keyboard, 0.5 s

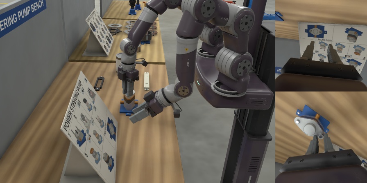R -32 622 1179, -1 100 0, 68 1 -74, 22. L 5 580 914, -75 65 15, -20 0 -98, 45. Base. Camera 729, 1 46 89, 100 -2 0

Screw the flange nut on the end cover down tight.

R> d6 s1 q60
